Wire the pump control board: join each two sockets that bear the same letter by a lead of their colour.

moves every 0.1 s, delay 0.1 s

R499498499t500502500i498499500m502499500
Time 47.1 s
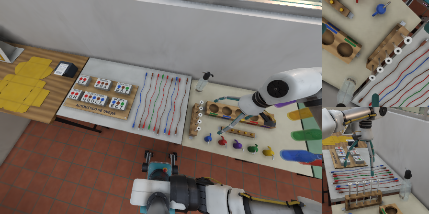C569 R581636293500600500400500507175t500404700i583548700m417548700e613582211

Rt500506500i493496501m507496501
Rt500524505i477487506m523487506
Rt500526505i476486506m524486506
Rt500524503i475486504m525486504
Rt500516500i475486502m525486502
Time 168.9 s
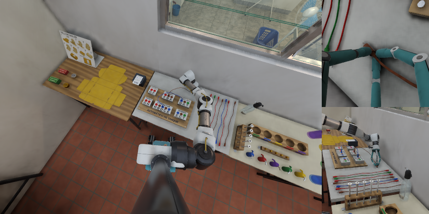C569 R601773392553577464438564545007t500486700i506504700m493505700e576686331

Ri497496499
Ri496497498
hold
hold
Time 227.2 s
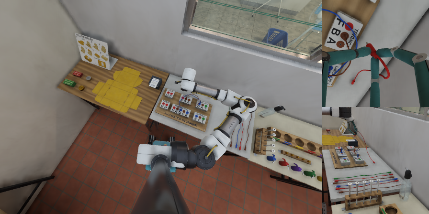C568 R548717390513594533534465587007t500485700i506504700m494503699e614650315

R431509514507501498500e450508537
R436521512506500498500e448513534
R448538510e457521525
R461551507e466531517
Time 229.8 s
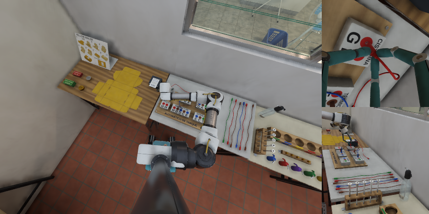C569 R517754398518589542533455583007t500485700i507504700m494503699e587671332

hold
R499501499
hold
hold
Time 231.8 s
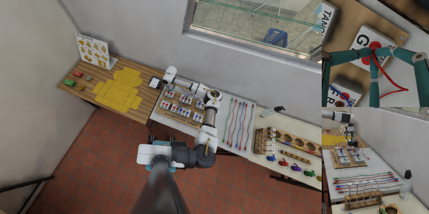C569 R517754398501600501537499593005t500487700i507502699m493501699e583668334

hold
hold
Rt500505499m502501501
Rm504501501
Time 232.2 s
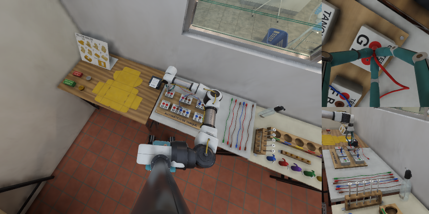C569 R517754398501600501537499593005t500489700i508502699m493502699e583668334

Rt500504500m505502501
Rt500505499
Rt500506499m503500499
Rt500508498m501499499
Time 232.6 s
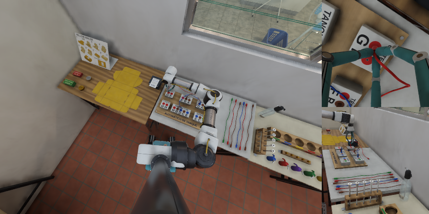C569 R517754398501600501537499593004t500490700i509502700m496504700e583668334

hold
hold
hold
R499502499
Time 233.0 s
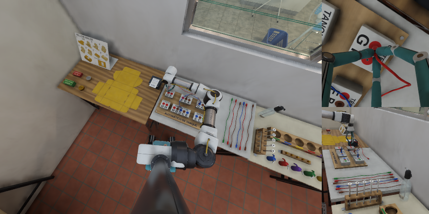C569 R517754398501600501537499593004t500491700i509502700m496505700e583668334

R500505499
R500507499
R501509499t500507497m498497499
R501511498t500508497i496495498m497495499
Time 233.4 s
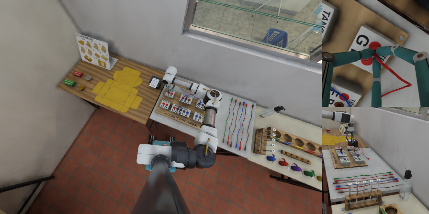C568 R517755398500600501537499593004t500492700i509502700m496505700e583669334

R501510498t500508497
R501512497m498494499
R501514497t500505499m500495500
Rt500504499m502495500
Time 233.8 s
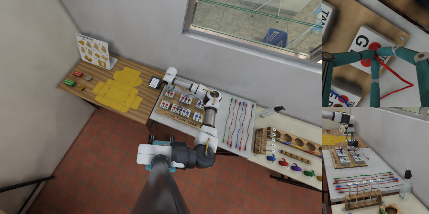C568 R518757399500600501537499593004t500494698i509504699m492502699e583670335

hold
R501506499
R499498500
R499498500
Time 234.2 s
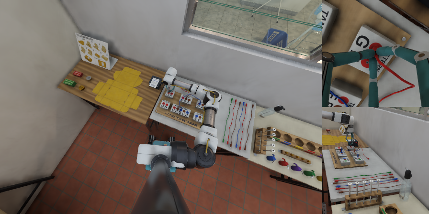C568 R518757399500600501537499593005t500493699i510503699m491500700e583671335

R499498500
Ri497496499m504504499
Rm505504499
Rm505504498
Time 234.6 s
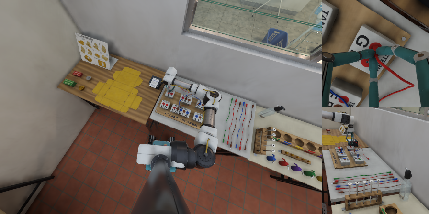C568 R518757398500600500537499593004t500492699i510502700m493501700e583670334

Ri496496499m505504499
Rt500497499i503502499m498504499
Rm497501499
Rm494498499
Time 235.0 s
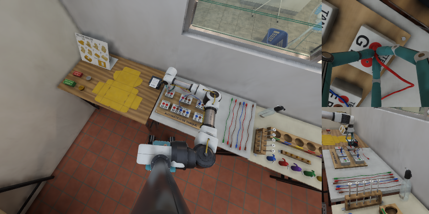C568 R518757398501600501537499593007t500491699i511503699m494506699e582670334

Rt500497499i504502501m494500501
Ri502501501
Rt500496500i501501501
Rt500493501i499501500m499501500
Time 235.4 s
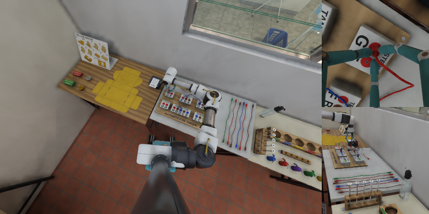C569 R518757398501600501537499593015t500487697i515505700m487505699e582670334

Rt500493502i499502500m500502501
Rt500493502
Rt500494501m500501500
Rt500495500
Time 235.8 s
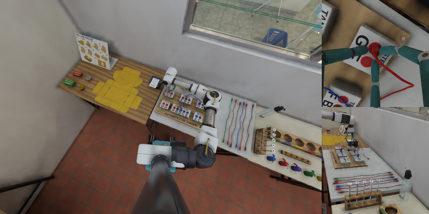C569 R518757398501600501537499593022t500478700i514507700m487507700e583670334

Rt500495500
Rt500495500
Rt500495500
R499496499t500495500
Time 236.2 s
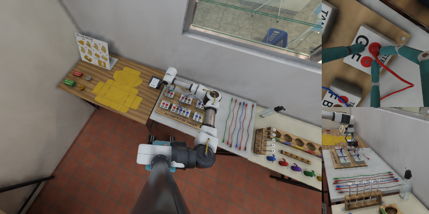C569 R518757398501600501537499593026t500471700i514507700m487507699e583670334

R499486499t500494500e501492501
R499472499t500494500e503484502
R499455499t500494500
R499443499t500495500
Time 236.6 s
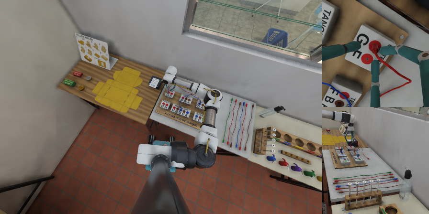C569 R518752398501600501537499593031t500464700i514507700m487507699e583668334

R499433499
R499428499
R498426498e501464501
R498425499e498462501
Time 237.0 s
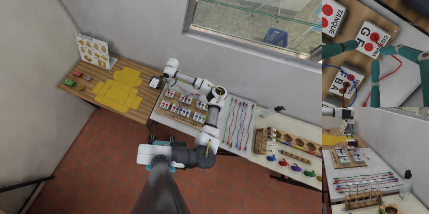C569 R518731398500600501537499593034t500460700i514507700m487507699e585658334

R498424499
R498425499
R498429499
R499437499
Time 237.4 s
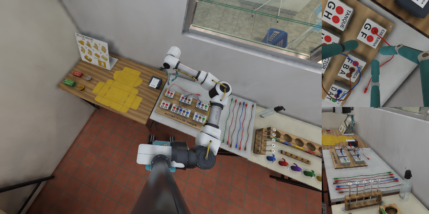C569 R517707398500600501537499593034t500460700i514507700m487507699e584646335

R499456499
hold
R499491498
hold
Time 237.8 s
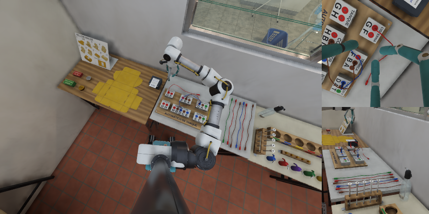C569 R518694398501600501537499593034t500460700i514507700m487507699e582639335

hold
hold
R498500499e499505501
R498506499e499520503
R499515499e498536505
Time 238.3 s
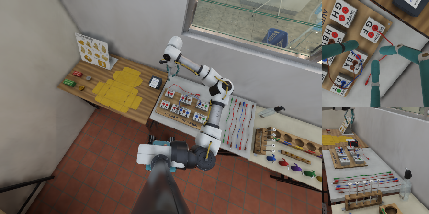C569 R518693398501600501537499593034t500460700i514507700m487507699e582638335

R499525499499500500500e498550506
R499532500e497556507
R499533500e497557507
R499531499e497554506
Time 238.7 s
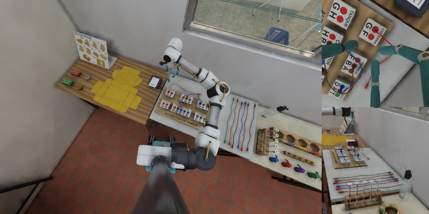C569 R517695396500600500537500593034t500460700i514507700m487507699e581644334

R499526499e498546505
R499523499e498541505
R499522499e498539505
R499522499e498540506
